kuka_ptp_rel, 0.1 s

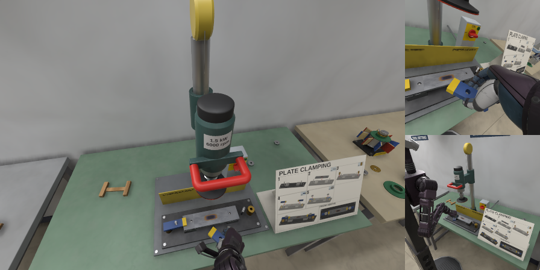R joints -28 11 -31 132 -37 -78 81, 279 -85 153, 19 24 -95, 72 -70 -3, 25, tips 12 21 104, 20 58 105, 5 59 105, -9 36 47, -18 35 43. Torso joints 924. Base. Camera 131 -8 788, 72 -6 -69, -8 -100 0

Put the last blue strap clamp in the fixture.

PTP_REL {A1 0.05, A2 0.67, A3 2.34, A4 -0.20, A5 2.32, A6 2.06, A7 -1.53}
GRIP(10.2)
